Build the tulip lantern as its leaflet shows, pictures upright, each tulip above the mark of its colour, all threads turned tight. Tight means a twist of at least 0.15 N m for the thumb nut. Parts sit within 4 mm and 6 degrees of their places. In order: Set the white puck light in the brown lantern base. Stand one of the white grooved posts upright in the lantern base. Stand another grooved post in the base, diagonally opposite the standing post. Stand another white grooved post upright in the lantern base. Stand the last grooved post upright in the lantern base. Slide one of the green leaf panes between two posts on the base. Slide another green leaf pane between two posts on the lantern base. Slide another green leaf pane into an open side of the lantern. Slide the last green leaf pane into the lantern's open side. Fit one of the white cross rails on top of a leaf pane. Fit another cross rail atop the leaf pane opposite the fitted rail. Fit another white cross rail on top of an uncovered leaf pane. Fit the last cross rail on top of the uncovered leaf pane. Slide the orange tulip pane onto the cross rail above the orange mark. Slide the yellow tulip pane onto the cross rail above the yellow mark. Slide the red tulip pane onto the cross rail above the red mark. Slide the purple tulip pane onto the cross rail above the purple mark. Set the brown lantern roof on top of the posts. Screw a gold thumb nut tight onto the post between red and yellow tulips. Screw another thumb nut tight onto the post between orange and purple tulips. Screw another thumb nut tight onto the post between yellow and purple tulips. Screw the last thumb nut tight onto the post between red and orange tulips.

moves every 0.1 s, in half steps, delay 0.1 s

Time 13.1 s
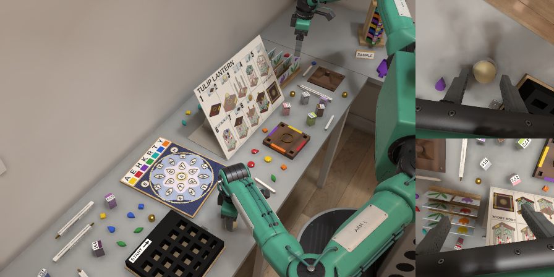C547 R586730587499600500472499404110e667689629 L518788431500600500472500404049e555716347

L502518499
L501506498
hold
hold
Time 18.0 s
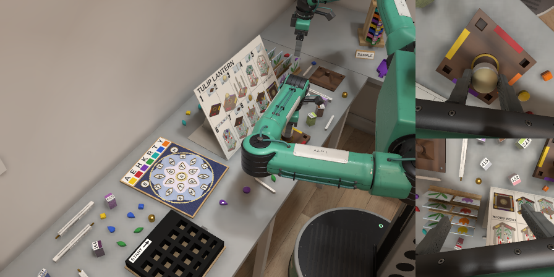C547 R586730587499600499472499404110e667689629 L574780523500600500484500401040e535717438

L502502499
L502506499
L503508497
L503508497
L503508497
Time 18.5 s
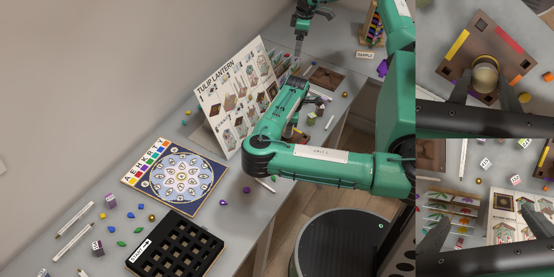C547 R586730587499600499472499404110e667689629 L574782523500600500484500401040e535718438

L503508497
L503508497
L501508496
L501508498
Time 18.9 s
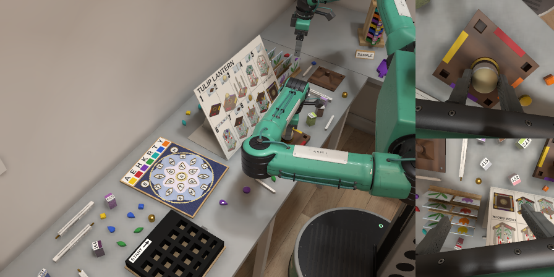C547 R586730587499600499472499404110e667689629 L574784523500600500484500401040e535719438

L501508498
L502506499
L501506498
L501506498
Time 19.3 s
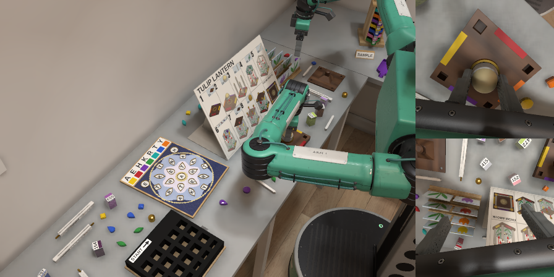C547 R586730587499600499472499404110e667689629 L574786523500600500484500401040e536720438

hold
L501500496500500500510
L501500496500500500509
hold
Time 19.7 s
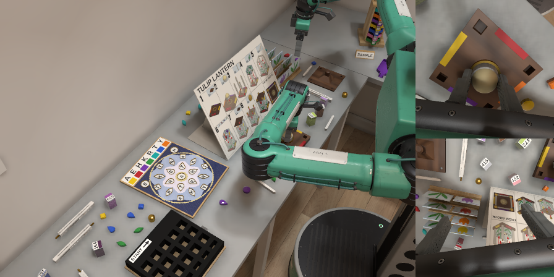C547 R586730587499600499472499404110e667689629 L574787523500600500484500401050e536720438

L502498499
hold
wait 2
L501482498
L501462498
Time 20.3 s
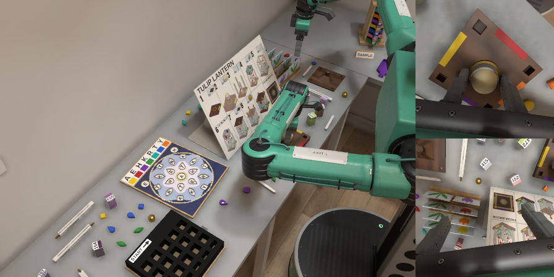C547 R586730587499600499472499404110e667689629 L574785523500600500484500401049e536720438

L501436498e498460506
L501420498
L502430499
L503452497
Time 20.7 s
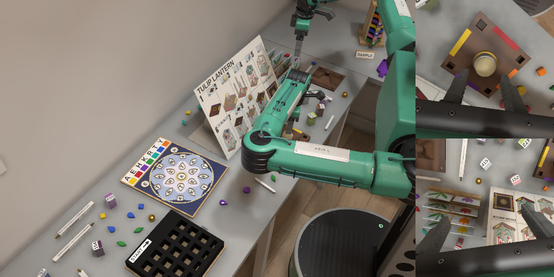C547 R586730587499600499472499404110e667689629 L574771523500600500484500401049e535711438

L501476498
L501492498
hold
hold
hold
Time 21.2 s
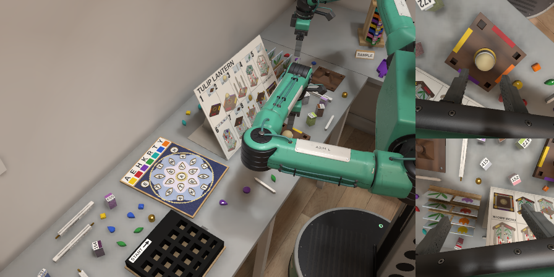C547 R586730587499600499472499404110e667689629 L574768523500600500484500401049e535710438

hold
B500504497
B500512491
B501521484
L500498492500498500500 B501529478
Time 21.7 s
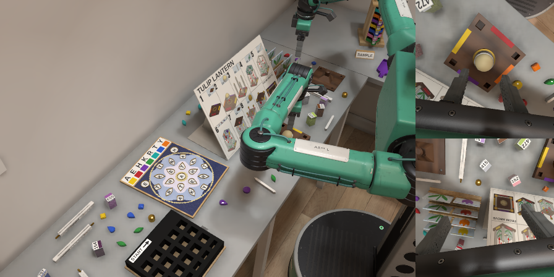C547 R588730585499600499470499405110e670689624 L574768521500600500482500402049e533710436

L500498494 B502537473
B502544467
B503550462
B503556458
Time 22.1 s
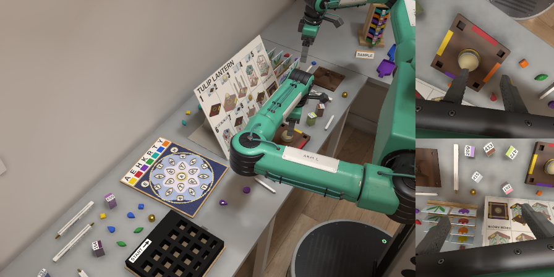C547 R593730574499600500460499408110e679689606 L574768512500600500473500404049e524710432

B504561455
B504564452
B504567449
B504569448
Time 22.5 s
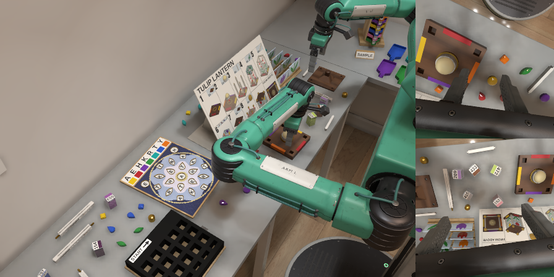C547 R600730557499600500447499415110e689689576 L571768498500600500459500409049e511710427

B505570448
B505570448
B505567449
B504565451
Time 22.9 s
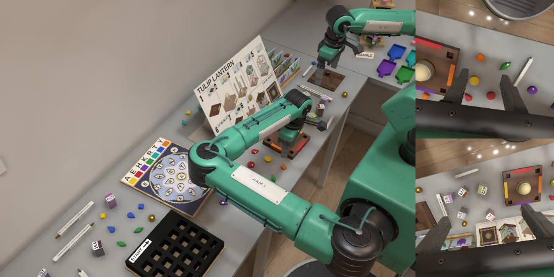C547 R604730538499600500435499424110e695689543 L566768484500600500445500416049e495710424

B504562453
B503557457
B503551462
B502546466
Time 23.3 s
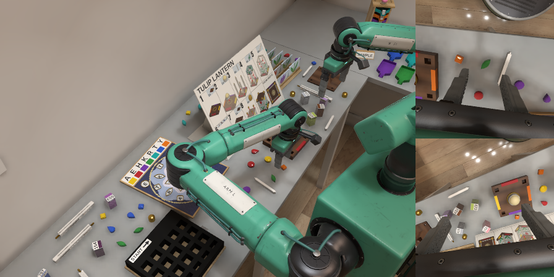C547 R605730522499600500425499434110e696689514 L560768474500600500435500424049e482710423

B502539471
B502531476
B501523482
B500515489
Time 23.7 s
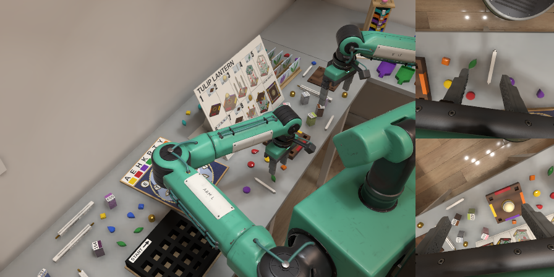C547 R604730513499600500420499440110e695689498 L556768468500600500429500429049e475710424

R502498499
hold
hold
hold
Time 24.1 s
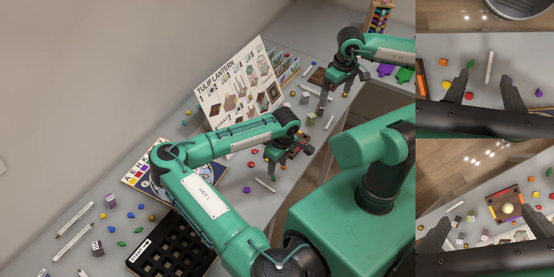C547 R605730512499600500420499440110e694689497 L556768468500600500429500430049e474710424

hold
hold
hold
hold
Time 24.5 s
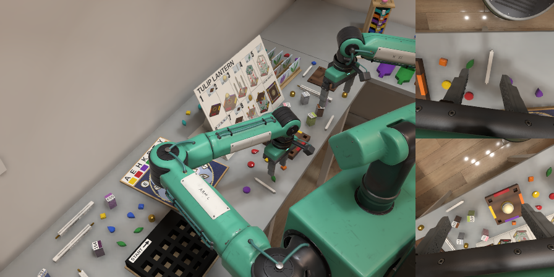C547 R604730512499600500420499440110e694689497 L556768468500600500429500430049e474710423

L487490495500502500500
L468480489500506500500
L437478481502512501500
L408482474502516501500
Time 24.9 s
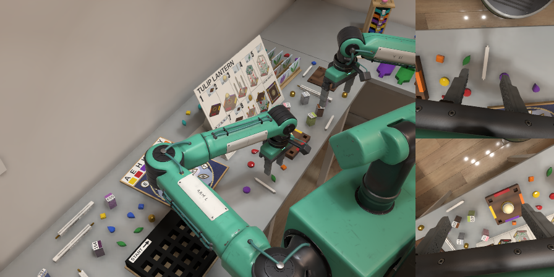C547 R605730512499600500420499440110e694689497 L549765466500600500425500433049e468708419

L389488467502522501500
L379494464501526502500
L377500466503528503500e430492405
L379504466503528503500
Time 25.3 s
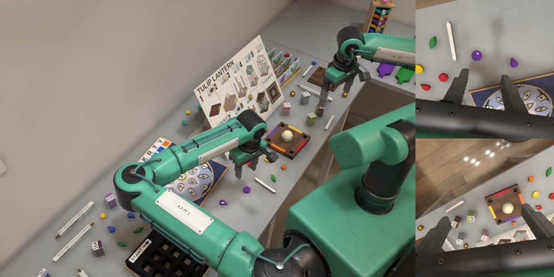C547 R604730512499600500420499440110e694689497 L523764459499600502414500449049e451707399

L379504466501530502500
L379506466501532502491
L379508466504532501500
L377510466504534501500e467502398
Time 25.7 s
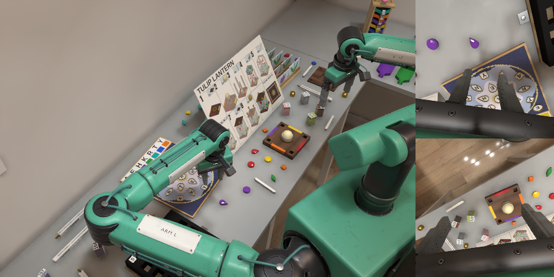C547 R604730512499600500420499440110e694690497 L496766453499600505405501470040e439709376

L379510466503534503500
L379508466503534503500
L379510466504536501500
L379510466504536501500
